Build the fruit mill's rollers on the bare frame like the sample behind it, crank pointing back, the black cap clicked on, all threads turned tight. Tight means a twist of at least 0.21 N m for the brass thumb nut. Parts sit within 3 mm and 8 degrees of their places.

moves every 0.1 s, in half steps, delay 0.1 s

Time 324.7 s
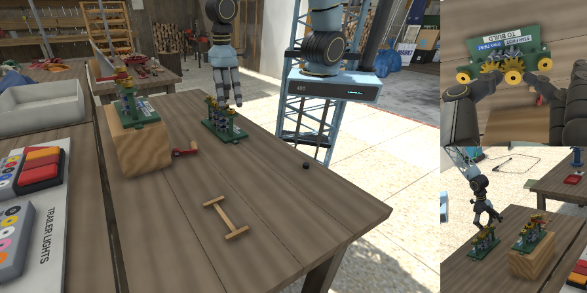C531 R504569455500600500536500407035t500469675i530606672m500527677r470598674e577417492

R501500498500410500500i500510493r500516490
R502500501500412500500i500511492r500515489
R500500500500412500500i500510492r500511492
R500500500500412500500r500507494
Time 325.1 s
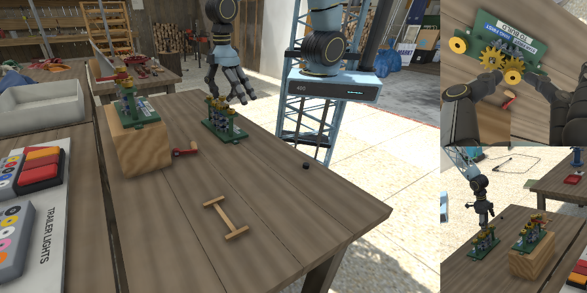C531 R504569455500600500585500447036t500469675i530617663m500528678r470617663e576417494

R500500500500412500500i500505496
R503500499500418500500
R501500498500446500500r500501499
R500500500i500502498
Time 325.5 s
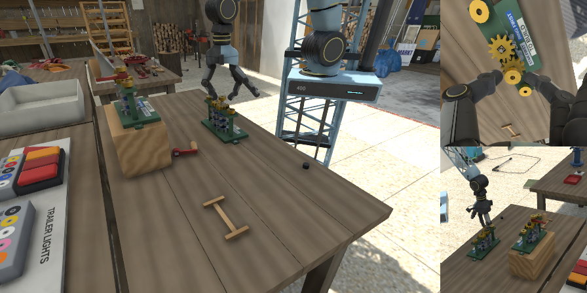C531 R504569455500600500600500506036t500469675i530623659m500528678r470624658e575417496

hold
hold
R500500500500502500500t500503500m500498500
R500500500500504500500t500504500m500496500
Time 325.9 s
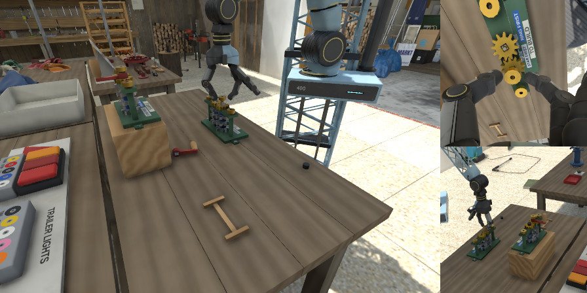C531 R504569455500600500599500516036t500469675i530622659m500528678r470624657e574417497

R500500500500506500500t500504500
R500498500500506500500t500504500m500496500
R500498500500506500500t500504500m500496500
R500500500500508500500t500499500
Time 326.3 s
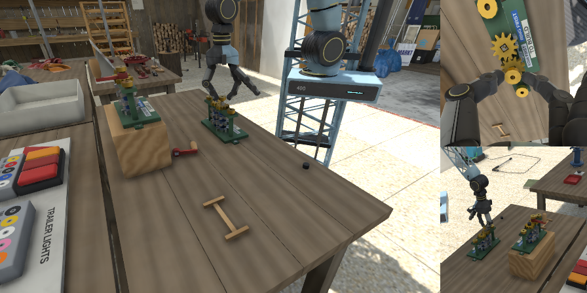C531 R504569455500600500599500512028t500473676i530622659m500524678r470624657e574417497

R500500500500526500500m500496500
R500500500500546500500t500503499i500502498m500497499
R500500500500568500500t500509498i500499501m500490497r500495505
R500500500500582500500t500514496i500495504m500483493r500493506
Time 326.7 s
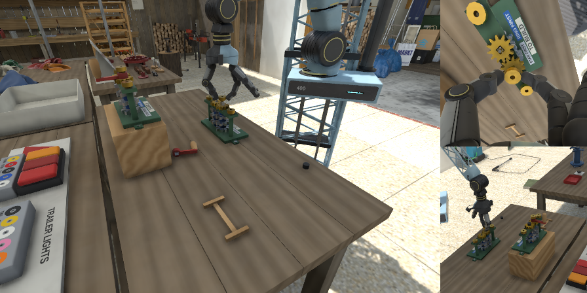C531 R504569455500600500599500488027t500472676i530622659m500522678r470624657e575417496

R500500500500588500500t500514496i500492506m500481493r500493506
R500500500500588500500t500514496i500491507m500481493r500492506
R500500500500588500500i500492506r500492506
R501500503500588500500i500492505r500492506
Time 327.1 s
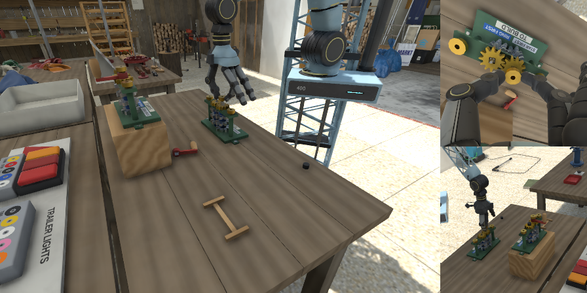C531 R504569455500600500573500432024t500474676i530614666m500522677r470615665e576417494

R501500503500588500500i500494504r500492505
R502500501500590500500i500495503r500493505
R502500501500590500500i500494503m500480492r500494503
R502500501500588500500
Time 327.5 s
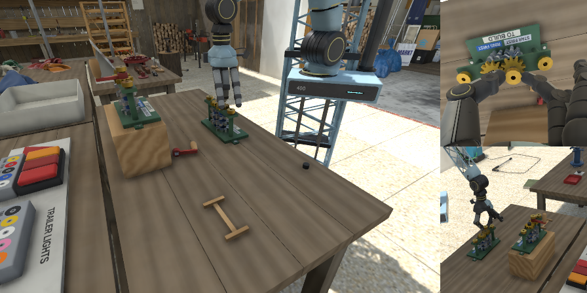C531 R504569455500600500518500402024t500475676i530606671m500522678r470606671e577417492

R502500501500588500500i500496502r500499500
R500500500500588500500i500495502r500496502
R500500500500584500500i500495502r500494503
R502500501500554500500
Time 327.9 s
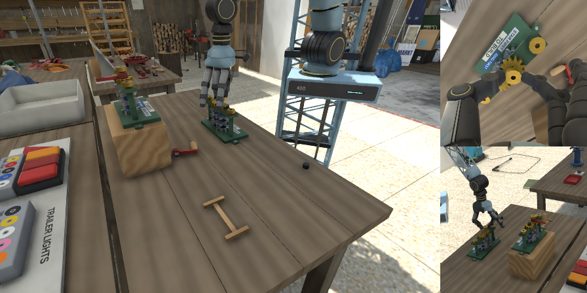C531 R503569455500600500456500410024t500475676i530599675m500522678r470601673e578417489

Ri500497501r500496502
hold
hold
Rt500506498m500490497
R500500500501492498500t500499500i500501500m500499500r500501499
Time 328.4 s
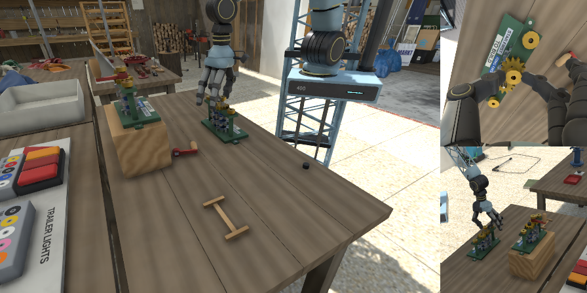C531 R503569455499600500442500418024t500475676i530595676m500522678r470596676e578417489

R500500500501470498500m500501500
R500500500500446500500t500499500
R502500501500426500500r500501500
R500498500500416500500t500499500m500501500e492498518
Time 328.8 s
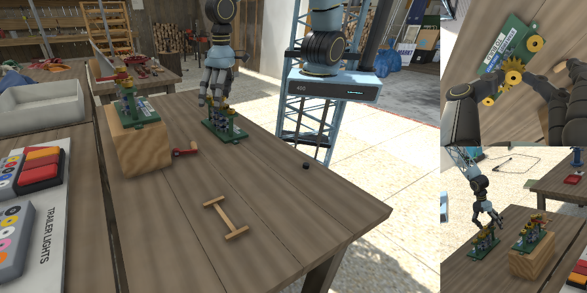C531 R504569455500600500460500408028t500473676i530596676m500524678r470597675e578417489

R500500500500412500500t500496500m500504500
R500500500500412500500i500502499r500501499
R503500499500410500500i500509495r500508495
R500500500500410500500i500517490m500502500r500516490
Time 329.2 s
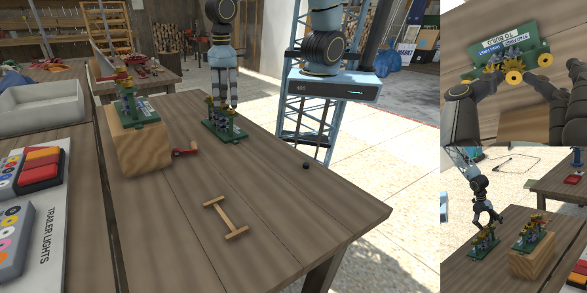C531 R504569455500600500520500402033t500471676i530596676m500527678r470598675e576417492

R499500502500412500500t500499500i500519488r500519488
R500500500500412500500i500518488r500517488
R501500498500412500500r500511492
R502500501500412500500i500507494r500507495
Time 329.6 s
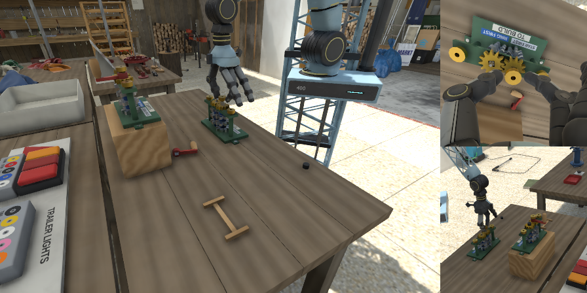C531 R504569455500600500575500434036t500469676i530617663m500529678r470617663e575417494

R500500500500412500500i500503497
R500500500500412500500i500502498r500501499
R500500500500418500500r500502498
R502500501500446500500i500505496
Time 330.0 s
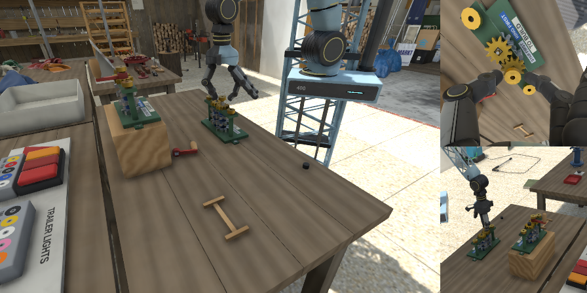C531 R504569455500600500600500492036t500469676i530621660m500529678r470623659e574417496

hold
Ri500503497
hold
Rt500502500m500498500r500502498
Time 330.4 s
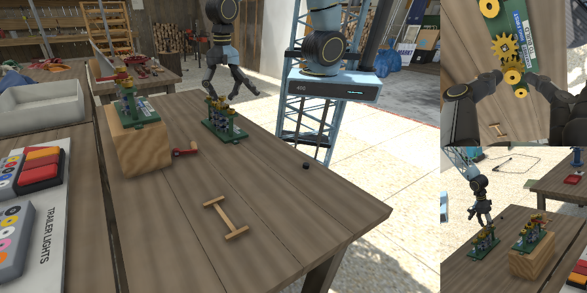C531 R504569455500600500599500516036t500469676i530625657m500529678r470623659e574417497

R500500500500502500500t500505500m500495500
R498500499500504500500t500505500
R498500499500504500500t500505500m500495500
R500500500500504500500t500499500m500495500
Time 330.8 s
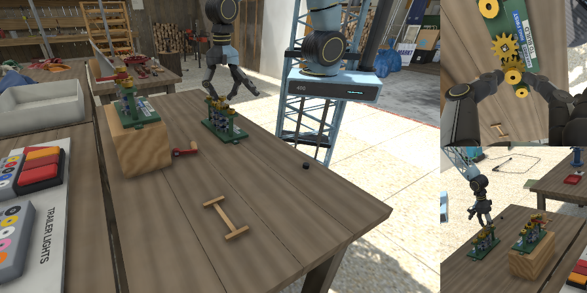C531 R504569455500600500599500514029t500472676i530625656m500525678r470622659e574417497

R502500501500506500500m500495500
R502500501500510500500t500504499i500499501m500496499r500502498
R500500500500526500500t500511497i500493506m500489496r500499501
R500500500500546500500t500513496m500488495r500495504
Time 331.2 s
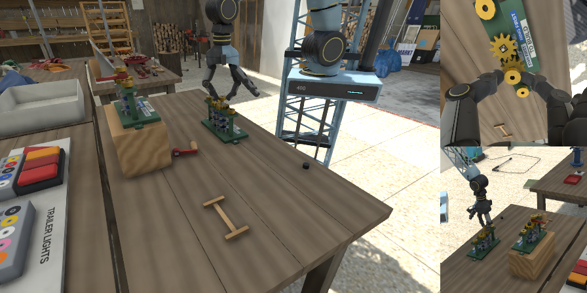C531 R504569455500600500600500508026t500472676i530624657m500522678r470622660e574417497

R500498500500568500500i500492506m500487495r500492506
R500498500500582500500t500512496i500492506m500485494r500491507
R500498500500588500500t500514495i500492506m500482493r500492506
R500498500500588500500i500492505r500492505
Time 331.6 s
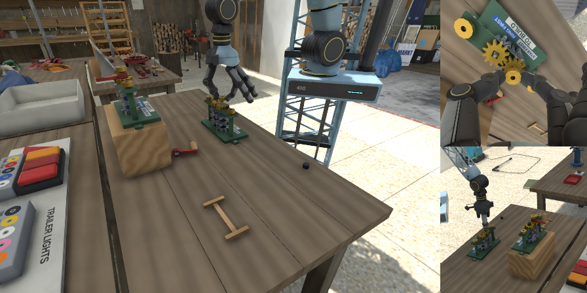C531 R504569455500600500591500458023t500474676i530614665m500521678r470613666e575417495

R500498500500588500500i500492505m500481493r500496503
R500498500500588500500i500492505r500496502
R501498503500588500500i500492505r500496502
R501498503500588500500i500492505r500498501
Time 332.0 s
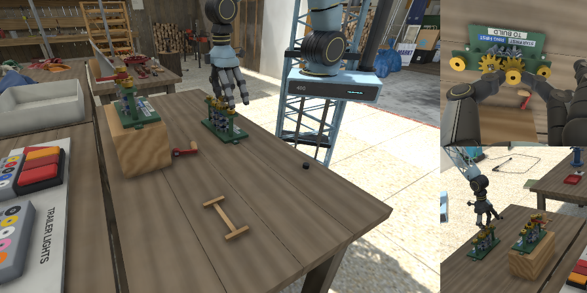C531 R504569455500600500548500413023t500475675i530605671m500521678r470606671e576417493

R502498501500590500500i500493503r500496502
R502498501500590500500
R502498501500588500500
R502498501500588500500i500498501r500496502
